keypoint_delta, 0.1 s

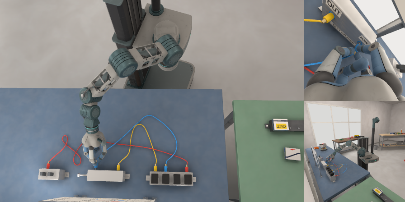R -336 1248 97, -1 63 -78, -100 1 1, 2, tips 0 -11 159, 22 0 158, 0 10 159, 24 0 99. Base. Camera 1292, -5 95 30, 100 5 0

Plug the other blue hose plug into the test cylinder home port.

R500501485495498499504498499t500512494i501500500m500484492r500500501 B500500500
